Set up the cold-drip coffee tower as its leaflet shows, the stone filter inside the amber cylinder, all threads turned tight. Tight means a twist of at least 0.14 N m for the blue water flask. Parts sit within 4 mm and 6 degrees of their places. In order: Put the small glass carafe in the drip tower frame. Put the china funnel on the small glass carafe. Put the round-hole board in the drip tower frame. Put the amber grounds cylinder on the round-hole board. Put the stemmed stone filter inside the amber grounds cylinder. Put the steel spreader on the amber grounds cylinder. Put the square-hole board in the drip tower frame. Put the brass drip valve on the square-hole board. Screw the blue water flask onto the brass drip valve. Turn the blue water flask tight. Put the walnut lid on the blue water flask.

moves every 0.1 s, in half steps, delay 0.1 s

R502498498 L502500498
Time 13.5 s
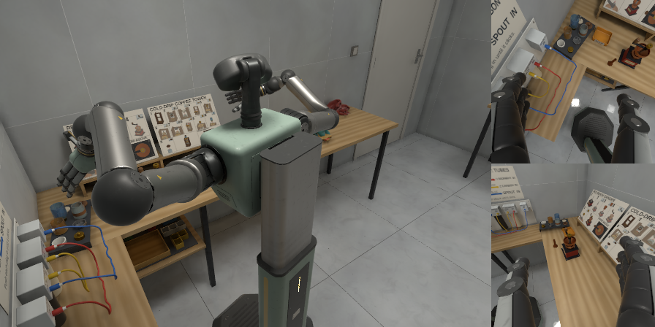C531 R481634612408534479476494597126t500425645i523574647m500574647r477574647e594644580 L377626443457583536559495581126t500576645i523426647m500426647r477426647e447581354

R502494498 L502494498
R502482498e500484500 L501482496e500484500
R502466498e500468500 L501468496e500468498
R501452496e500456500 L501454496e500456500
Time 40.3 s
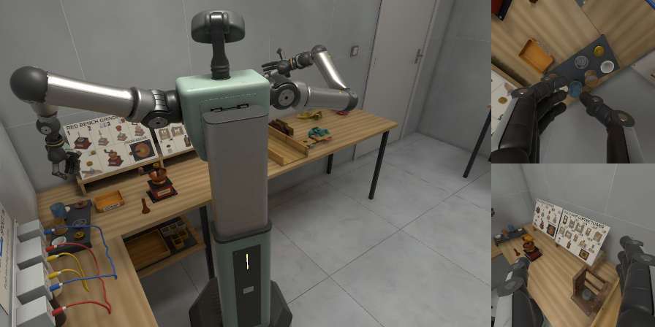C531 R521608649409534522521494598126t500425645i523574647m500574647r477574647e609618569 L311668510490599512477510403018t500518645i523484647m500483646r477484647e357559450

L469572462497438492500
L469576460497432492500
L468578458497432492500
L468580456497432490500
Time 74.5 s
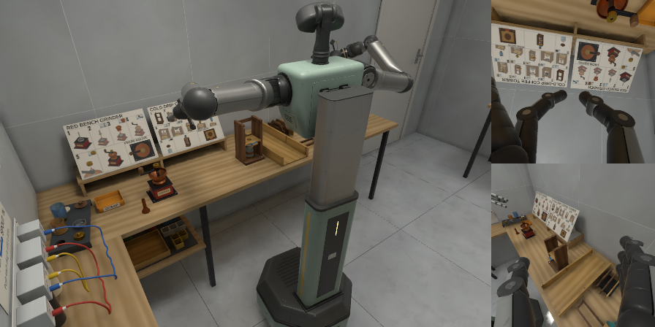C531 R594608693407534510509494599126t500425645i523574647m500574647r477574647e695618627 L411638578448558563423501436017t500518644i523397629m500483647r477398629e466579462

B495574512
B495574512
B496573511
B496571511
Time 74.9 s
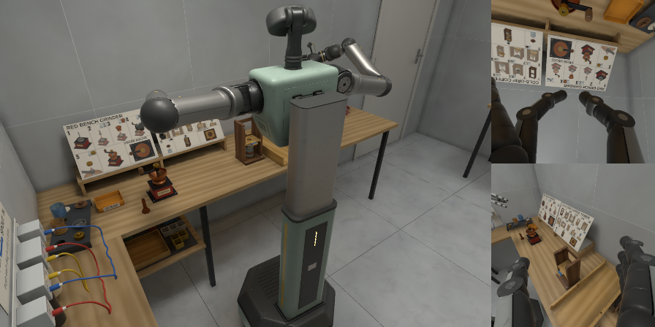C531 R560608677406534507505494600126t500425645i523574647m500574647r477574647e663618615 L382638556446558561425501433017t500518644i523397629m500483647r477398629e441579442

B495569511
L504498499 B495567511
B496563511
B496561510
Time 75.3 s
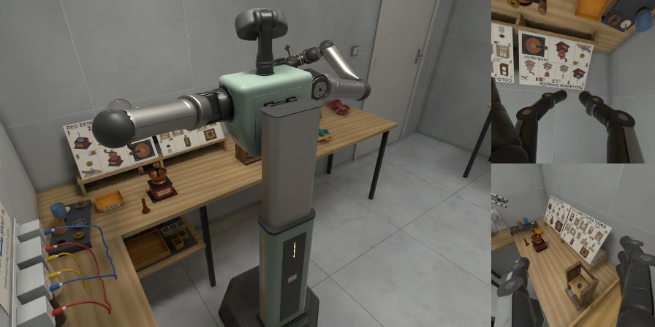C531 R529607661406534504502494600126t500425645i523574647m500574647r477574647e634618602 L355638534444559559428501431017t500518644i523397629m500483647r477398629e418579422

B496560509
B497556509
B497552509
B497548508
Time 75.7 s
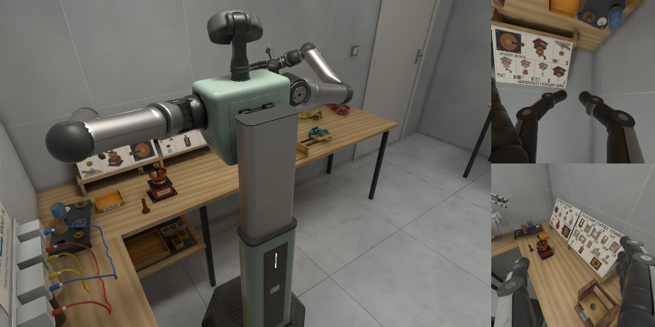C531 R504608648406534501499494600126t500425645i523574647m500574647r477574647e610618591 L334638515443558557430501429017t500518644i523397629m500483647r477398629e399579405

B497543507
B498539506
B498535505
B498530505
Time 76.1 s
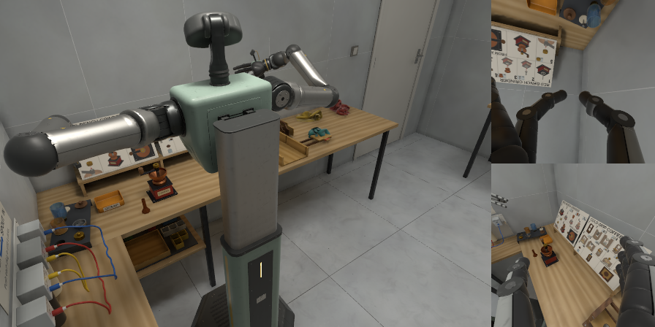C531 R486608637406534499497494600126t500425645i523574647m500574647r477574647e592618583 L318638501442558556431501428017t500518644i523397629m500483647r477398629e385579392

B498525505
B499520503
B499516502
B499511502
